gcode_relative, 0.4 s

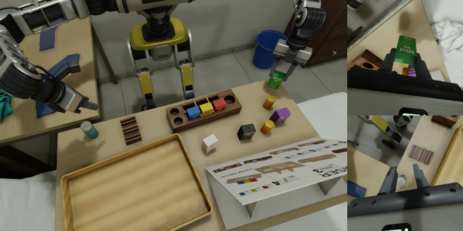R 405 -284 978, -29 31 -91, 75 67 0, 37. L 373 398 879, 19 -18 -97, 67 74 0, 42. Base. Camera 805 -78 1471, -51 7 -86, 21 98 -5

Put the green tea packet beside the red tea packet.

T2 G91 G1 X5.4 Y-81.7 Z36.2 A0.2 B-0.1 C15.3 S32.0
